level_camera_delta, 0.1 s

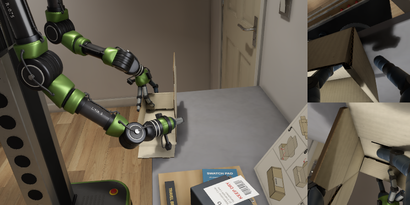R 21 605 943, 33 47 82, -91 40 13, 65, tips 0 -21 147, 12 35 146, -12 87 141. L -54 606 1150, 32 94 -15, 48 -3 87, 82, tips 0 32 145, 12 -103 128, -12 -31 149. Base. Camera 1423, -4 47 88, 100 9 0

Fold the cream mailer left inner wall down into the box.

R497505501498500496503t500501499i500506500m500508494 L499501501502499502499t500500500i500499500m500500497 B500500500
